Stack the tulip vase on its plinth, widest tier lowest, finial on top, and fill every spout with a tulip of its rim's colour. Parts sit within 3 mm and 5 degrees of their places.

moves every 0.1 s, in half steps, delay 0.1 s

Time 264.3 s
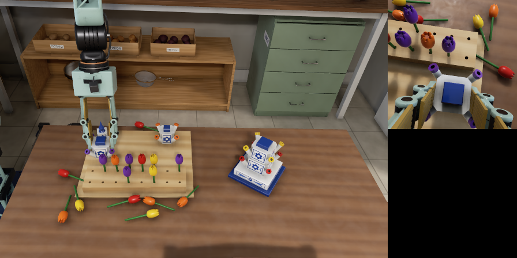C542 R437694449505594465400502492057e427497479

R595426495489478498500
R606432492488476500500
R608438492488476500500
R613444493490476500500
R617450493492476501500
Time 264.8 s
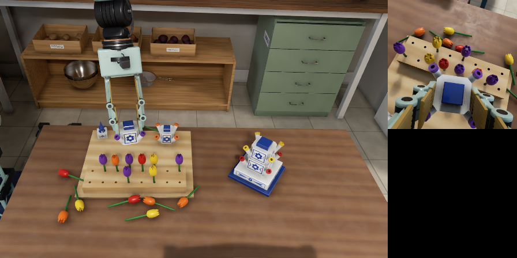C542 R462674448512591459404500472057e417485483

R619456492493476503500
R619462492494476503500
R621466492496474503500
R623470491501474504500
R624474491502476502500
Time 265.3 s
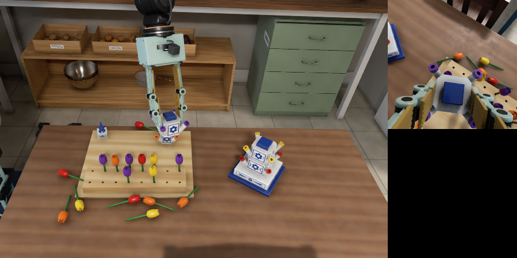C542 R494663446514590459413492451057e419487483

R624478489504474501500
R624482489506472499500
R624486487507472497500
R626492487507472495500
R626498487509472494500
